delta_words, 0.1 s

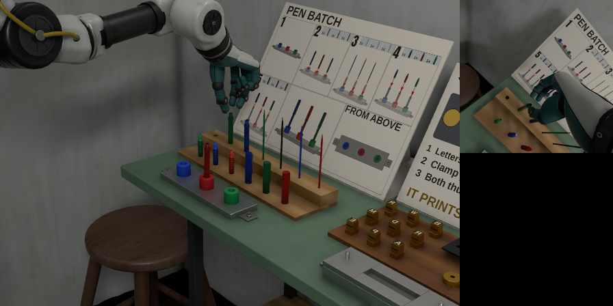R 3 465 1300, 3 100 4, 60 -5 80, 18, tips 15 30 124, 24 63 125, 6 63 126, -10 40 66, -21 39 59. Base. Camera 579, 0 40 92, 100 0 0

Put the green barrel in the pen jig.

R down 17 near 1 close 1t500499500i500500500m500500500r500500500l500500500 B500500500
